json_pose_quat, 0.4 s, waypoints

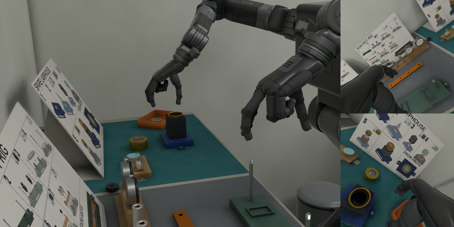R 497 -200 114, 1 0 -100, 100 -9 1, 68, tips 15 5 125, 24 88 126, 6 88 125, -10 40 66, -22 39 59. L 410 430 216, 0 0 -100, -100 0 0, 96, tips 15 12 123, 23 -106 124, 6 -106 125, -10 -40 66, -21 -39 60. Base. Camera 746 1104 471, -19 -94 -29, -98 21 -4
{"right": {"position": [0.497, -0.200, 0.114], "rotation": [0.002, 0.739, 0.673, 0.002], "gripper": 0.068, "thumb": [0.015, 0.005, 0.125], "index": [0.024, 0.088, 0.126], "middle": [0.006, 0.088, 0.125], "ring": [-0.010, 0.040, 0.066], "little": [-0.022, 0.039, 0.059]}, "left": {"position": [0.410, 0.430, 0.216], "rotation": [0.001, 0.707, -0.707, 0.000], "gripper": 0.096, "thumb": [0.015, 0.012, 0.123], "index": [0.023, -0.106, 0.124], "middle": [0.006, -0.106, 0.125], "ring": [-0.010, -0.040, 0.066], "little": [-0.021, -0.039, 0.060]}, "base": [0.000, 0.000, 0.000]}

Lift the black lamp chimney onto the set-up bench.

{"right": {"position": [0.484, -0.114, 0.120], "rotation": [-0.001, 0.700, 0.714, 0.000], "middle": [0.006, 0.089, 0.125], "ring": [-0.010, 0.040, 0.065], "little": [-0.021, 0.039, 0.059]}, "left": {"position": [0.410, 0.431, 0.215], "ring": [-0.010, -0.041, 0.067], "little": [-0.021, -0.039, 0.059]}}
